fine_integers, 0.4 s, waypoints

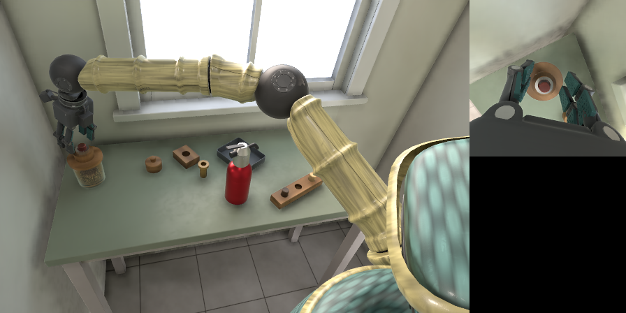R 863 311 981, 24 16 -96, 56 -83 0, 59. Camera 76 260 1560, 63 -39 -67, -46 -88 8
86266,31115,98142,-28940,-8880,-4289,5913

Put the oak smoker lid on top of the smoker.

84392,25348,99947,-29151,-8162,-4649,7450
